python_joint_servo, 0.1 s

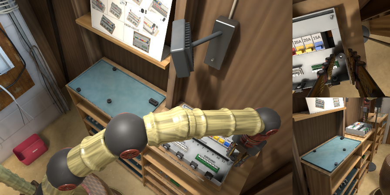R joints 45 28 16 62 0 74 150, 526 -497 106, 0 0 -100, -26 -96 0, 32. Torso joints 14. Base. Camera 66 -386 919, 51 35 -79, 55 -84 -1
arm.servo_j([0.788, 0.483, 0.272, 1.086, 0.001, 1.296, 2.620])
arm.gripper.move(0.032)
torso.move(0.014)
base.move(0.000, 0.000, 0.000)

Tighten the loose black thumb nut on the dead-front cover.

arm.servo_j([0.786, 0.488, 0.271, 1.082, 0.000, 1.298, 2.189])
arm.gripper.move(0.037)
